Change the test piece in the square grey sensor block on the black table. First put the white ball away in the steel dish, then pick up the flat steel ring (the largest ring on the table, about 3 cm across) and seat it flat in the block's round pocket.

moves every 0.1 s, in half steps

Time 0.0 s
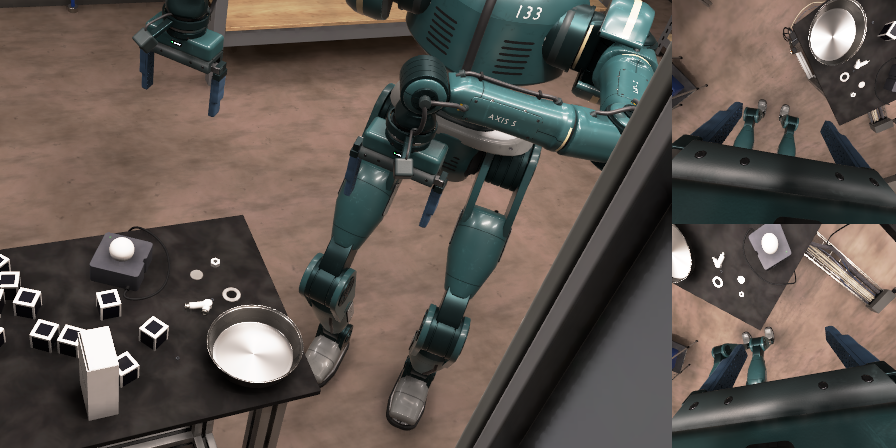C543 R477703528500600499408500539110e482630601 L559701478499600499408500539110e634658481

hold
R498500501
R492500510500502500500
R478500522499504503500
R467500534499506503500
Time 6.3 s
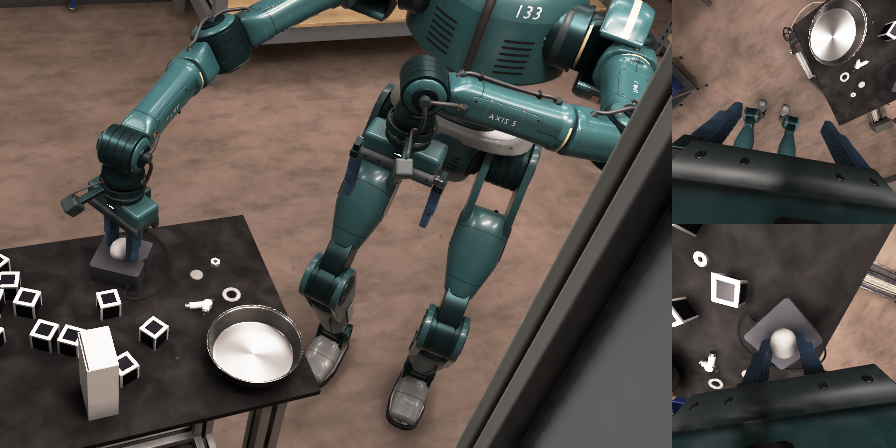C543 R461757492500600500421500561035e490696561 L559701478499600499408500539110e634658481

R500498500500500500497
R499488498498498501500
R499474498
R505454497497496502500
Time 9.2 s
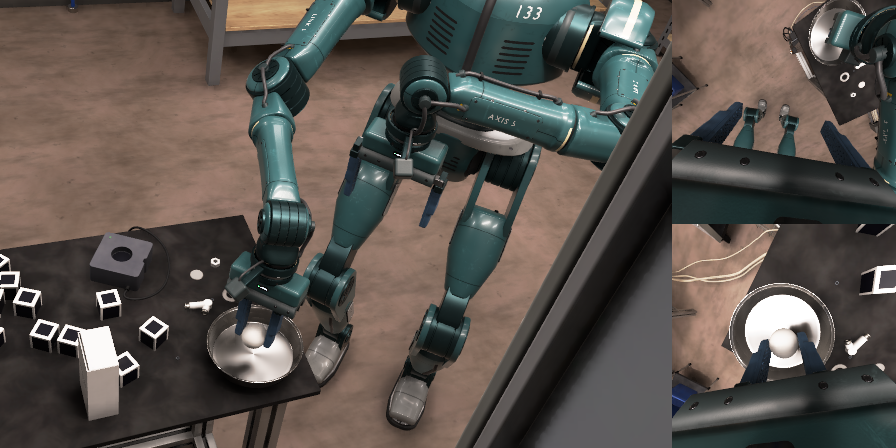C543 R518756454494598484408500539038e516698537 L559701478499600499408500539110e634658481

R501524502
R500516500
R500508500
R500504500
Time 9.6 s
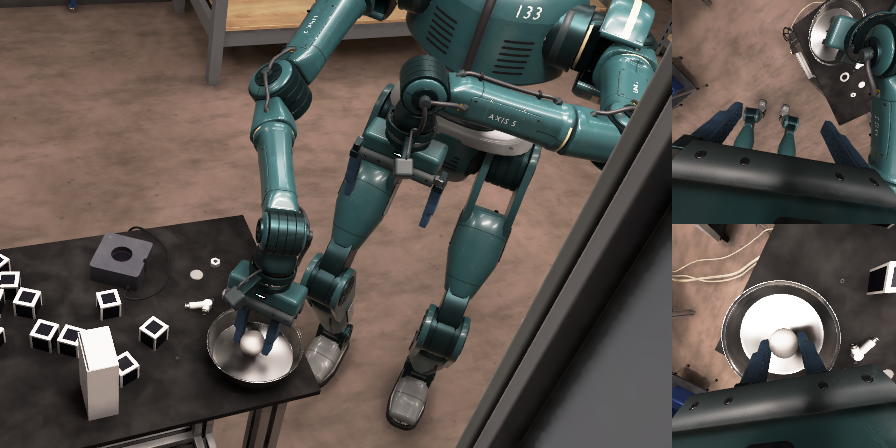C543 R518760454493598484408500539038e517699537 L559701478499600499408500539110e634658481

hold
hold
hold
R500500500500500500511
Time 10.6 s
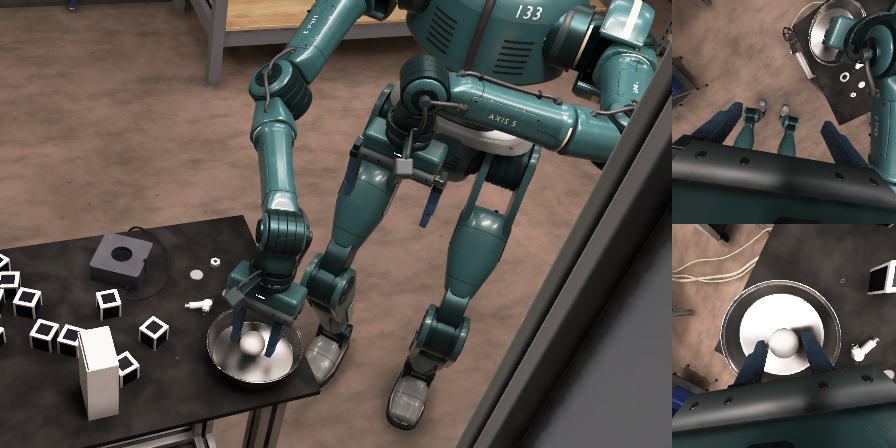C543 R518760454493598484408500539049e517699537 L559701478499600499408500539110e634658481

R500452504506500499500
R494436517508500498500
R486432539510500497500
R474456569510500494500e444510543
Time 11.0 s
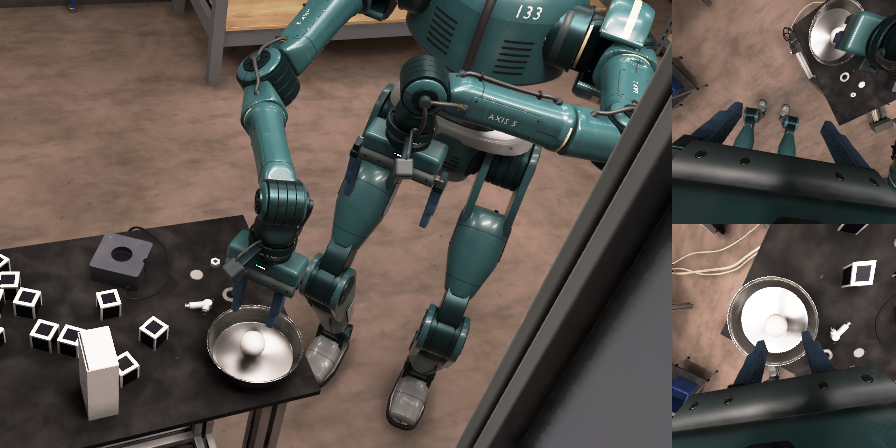C543 R517747458495599489408500539049e511695539 L559701478499600499408500539110e634658481

R468486590512500493500e439526562
R464508596513500494500e442528570
R468520590511500496500
R476536566510500497500
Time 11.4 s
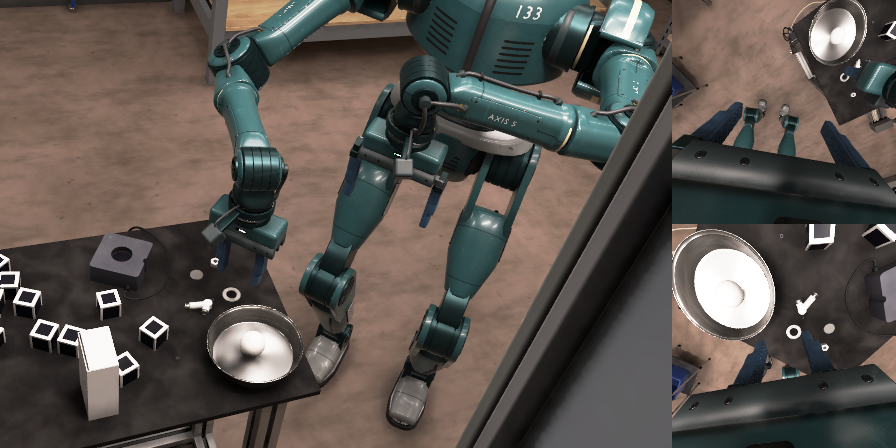C543 R509748479499600498408500539049e499701553 L559701478499600499408500539110e634658481

R485546542
R494542520504500500500
R498528508
R499516503
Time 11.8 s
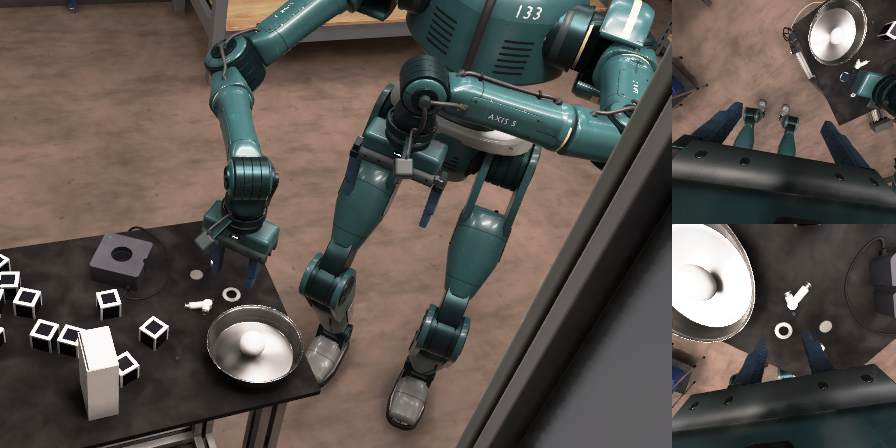C543 R507755483500600500408500539049e497704558 L559701478499600499408500539110e634658481

R498508501
R500504500
hold
hold
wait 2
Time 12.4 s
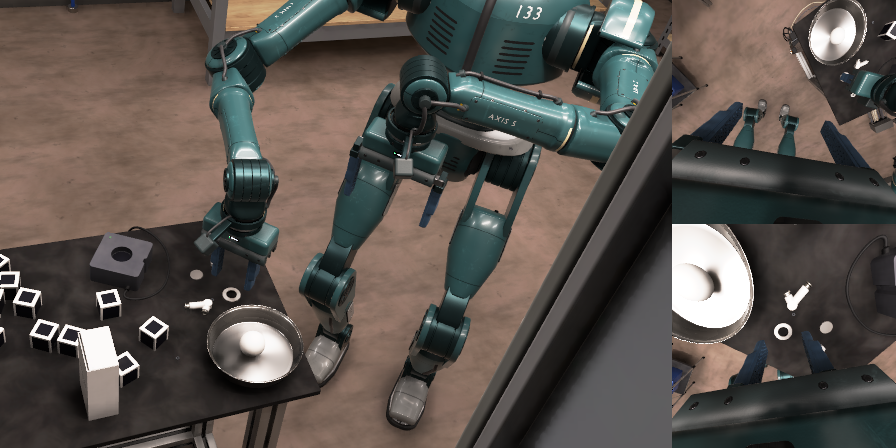C543 R507756483500600500408500539049e497704558 L559701478499600499408500539110e634658481

R503520501499500498495
R504540502499500498493
R501542502
R502532499
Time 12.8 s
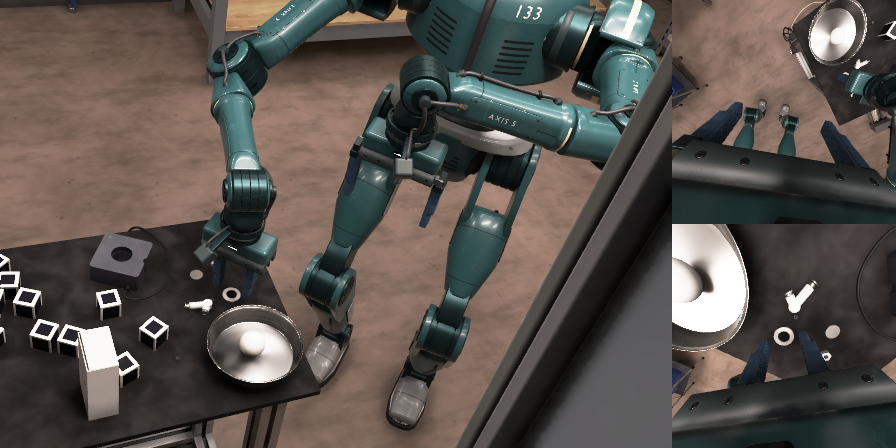C543 R508763484500600500408500539042e498706558 L559701478499600499408500539110e634658481

R500522500
R500514500
R500508500
hold
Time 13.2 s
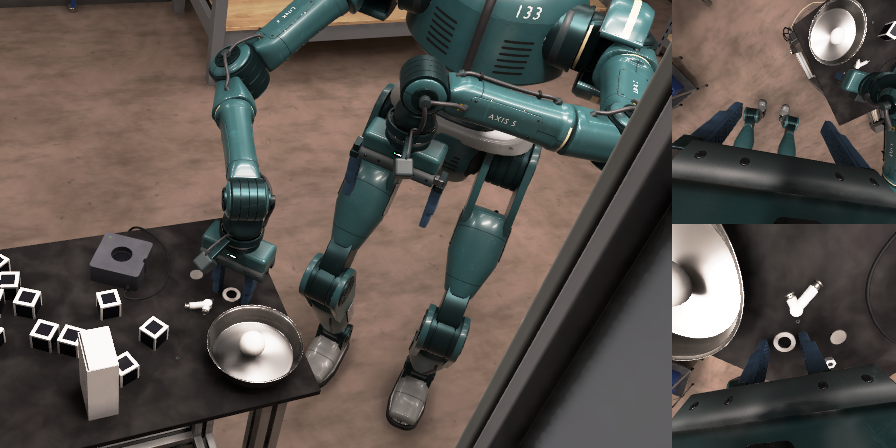C543 R508766483500600500408500539042e499707558 L559701478499600499408500539110e634658481

hold
R500500500500500500484
hold
hold
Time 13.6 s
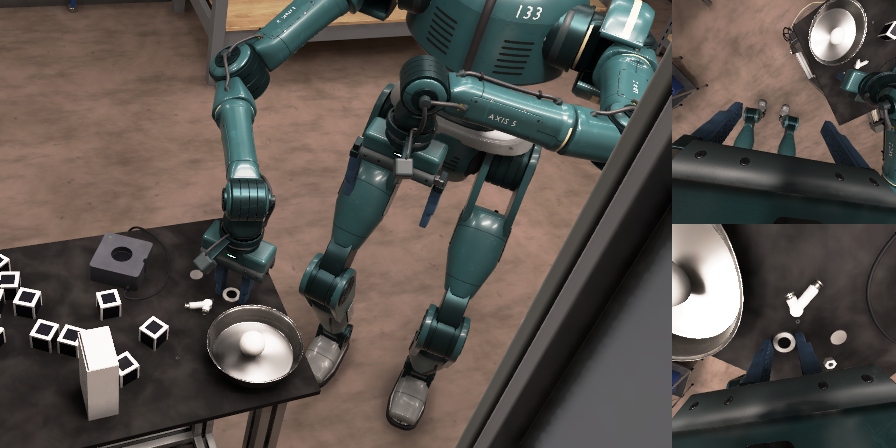C543 R508766483500600500408500539030e499707558 L559701478499600499408500539110e634658481

hold
hold
R500500500500500500495
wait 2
R500486500500502500506
R500470500500504500500
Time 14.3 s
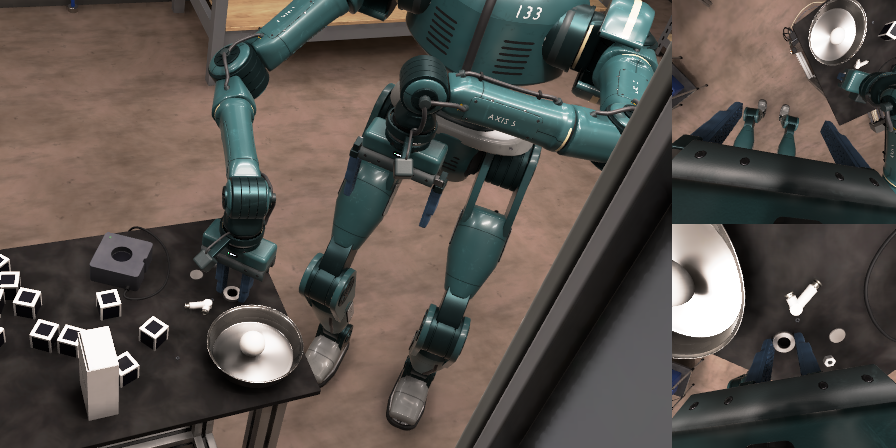C543 R508765483500600500408500540030e499707558 L559701478499600499408500539110e634658481

R498450501500506500500e493490500
R492436502500508500500e490486499
R468432505501510502500
R442440509500512500500
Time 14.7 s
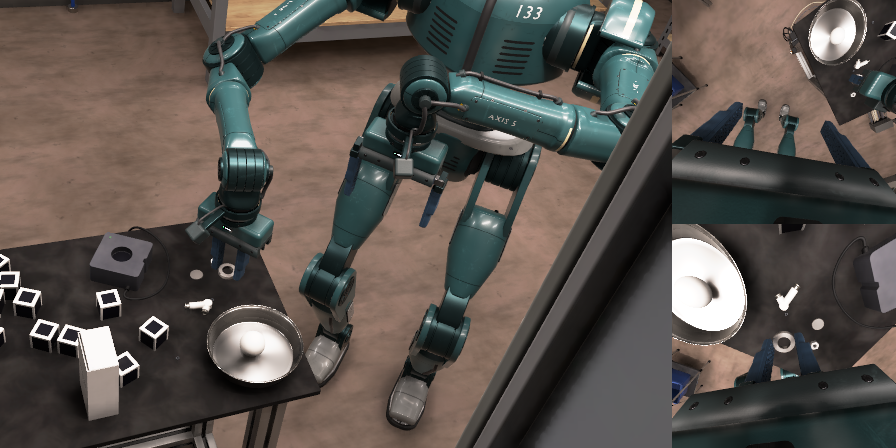C543 R503751484500600500411500546030e496703559 L559701478499600499408500539110e634658481

R420464515502512499500
R405488517502512499500
R403500517500512500500
R401500518498514501500
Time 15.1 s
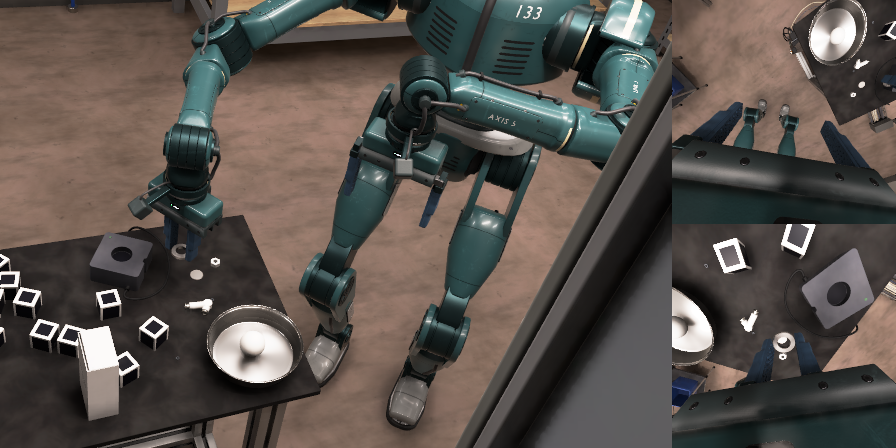C543 R483748488501600500416500554030e491698562 L559701478499600499408500539110e634658481

R404500518499512503500
R410500517501510502500
R426508512500508500500
R444516508500506500500
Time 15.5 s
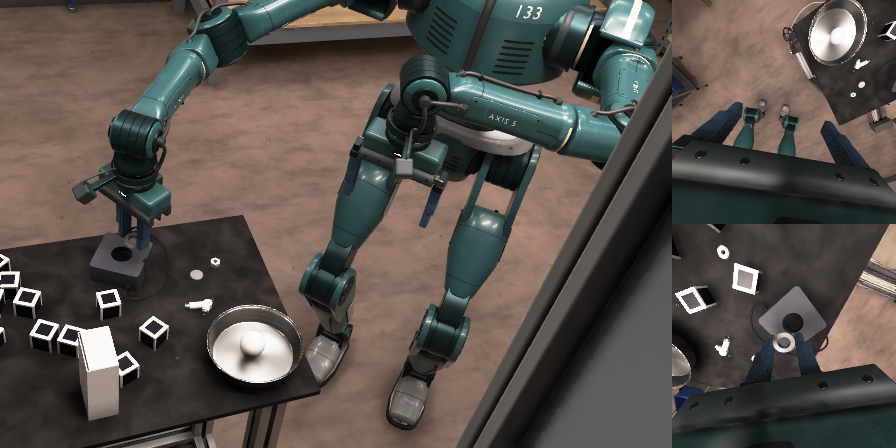C543 R464749491501600500420501560030e488694563 L559701478499600499408500539110e634658481

R466518506
R486518504
R496514500
R499508498
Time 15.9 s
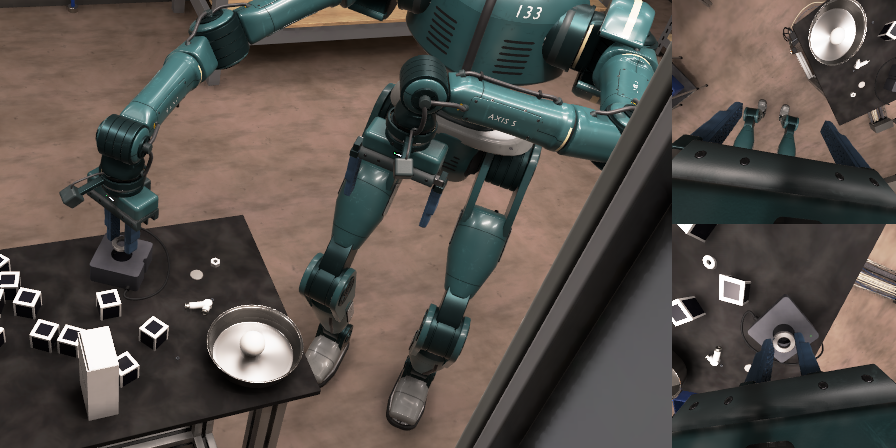C543 R461752492500600500421500561030e489694561 L559701478499600499408500539110e634658481

R500504500
hold
hold
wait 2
R500512500
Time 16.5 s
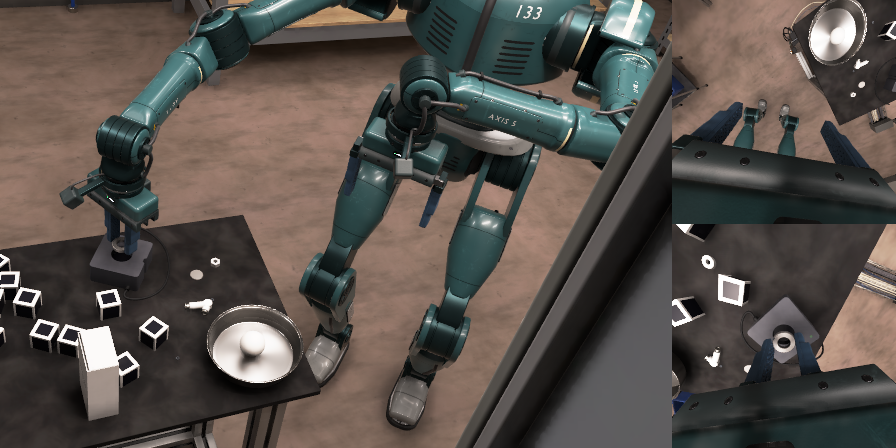C543 R461753492500600500421500561030e489694561 L559701478499600499408500539110e634658481

R500524500e510516497
R502524499
R500516500
R500508500
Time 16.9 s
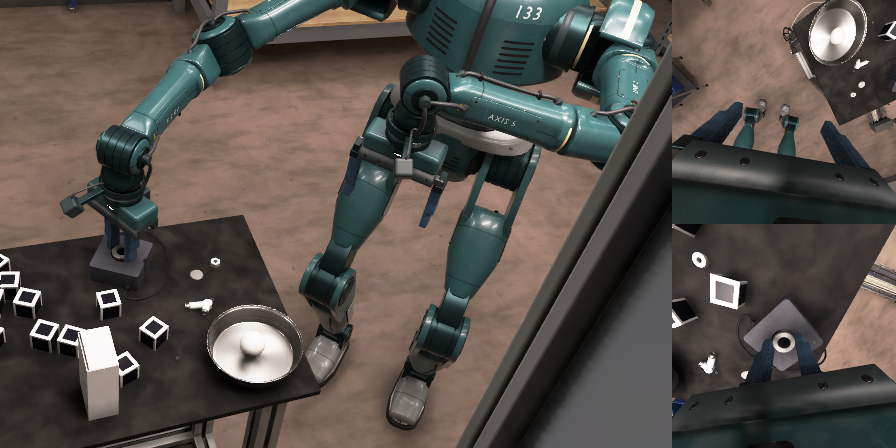C543 R461758492500600500421500561030e491696560 L559701478499600499408500539110e634658481

hold
hold
R500500500
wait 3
R500500500500500500510
hold
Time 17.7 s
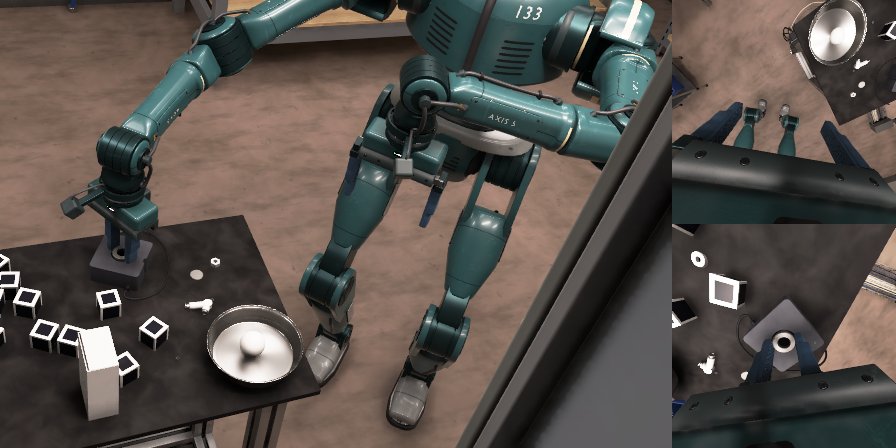C543 R461758492500600500421500561030e491697560 L559701478499600499408500539110e634658481

hold
hold
R500494500500500500510
R500482500
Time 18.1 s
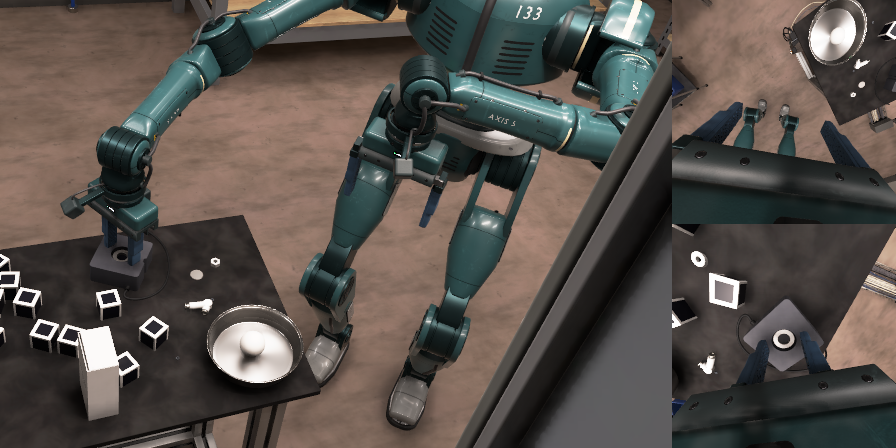C543 R461757492500600500421500561049e491697561 L559701478499600499408500539110e634658481

R500464500500500500514
R500446500
R498432501500500500519
R500422500
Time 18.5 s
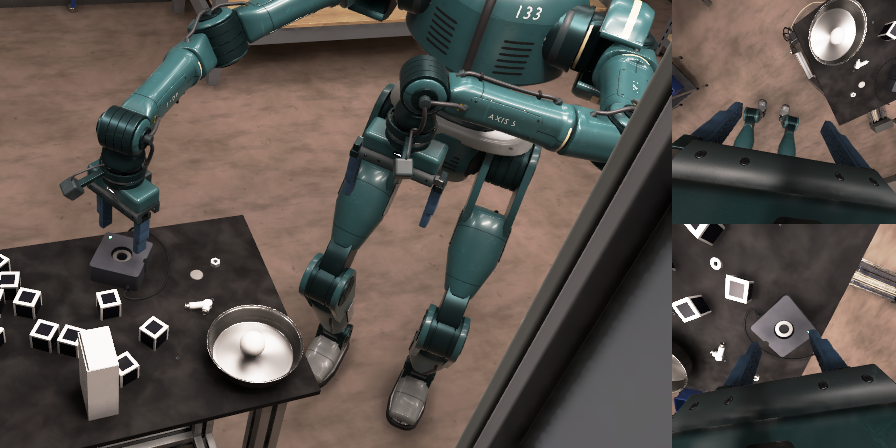C543 R461746492500600500421500561072e488693562 L559701478499600499408500539110e634658481

R500424500500500500515
R500438500
R498456501500500500503
R500474500
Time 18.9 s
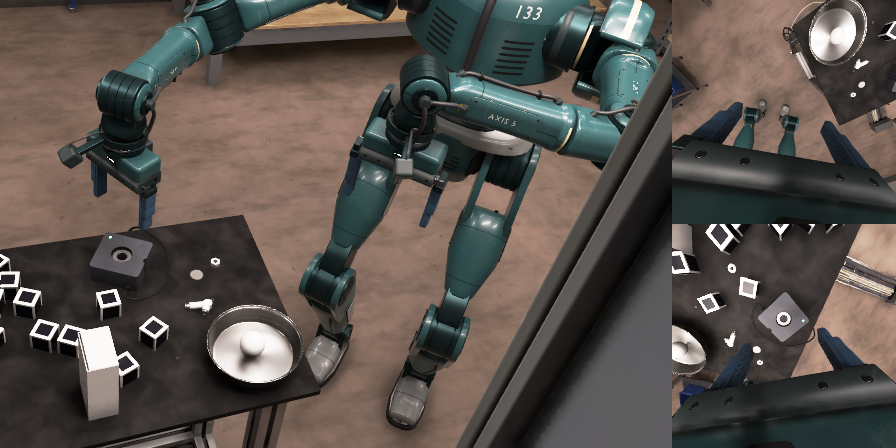C543 R461732492500600500421500561089e486687562 L559701478499600499408500539110e634658481

R500488500
R499494498
hold
hold
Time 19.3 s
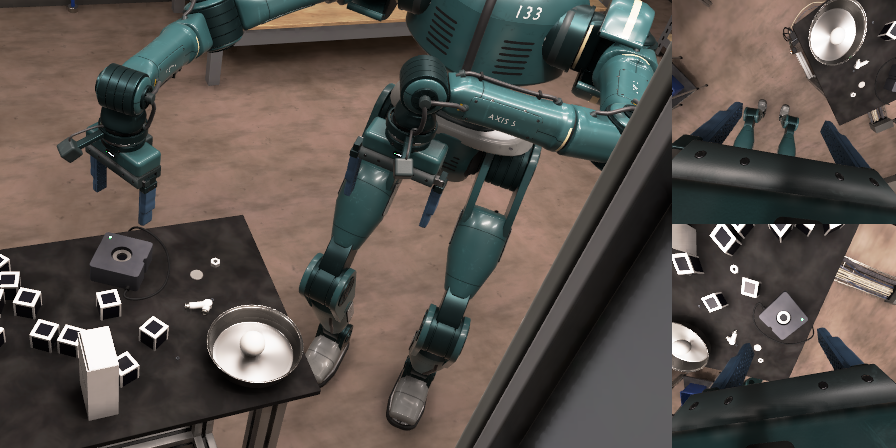C543 R461730492500600500421500561089e486687562 L559701478499600499408500539110e634658481

hold
hold
hold
hold
